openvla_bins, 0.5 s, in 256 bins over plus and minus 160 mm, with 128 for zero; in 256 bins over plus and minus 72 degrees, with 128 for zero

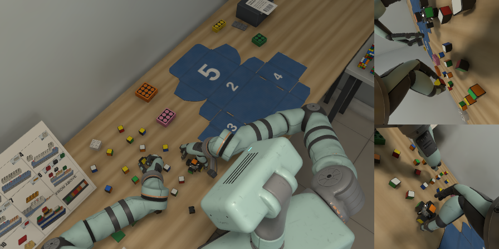R 24 119 1255, 1 54 84, -85 -44 29, 70, tips 12 -2 104, 20 80 107, 5 81 105. L -142 122 1255, -66 -15 74, -62 66 -42, 5, tips 13 -28 104, 13 -54 105, 6 -38 53. Base. Camera 1185, -1 -54 -84

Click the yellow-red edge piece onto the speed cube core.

128 139 146 128 127 126 147 128 141 128 128 122 128 128 116 128 128 128 128 128 128 128 0 129 128 128 128 128 128 128 128 127 128 128 128
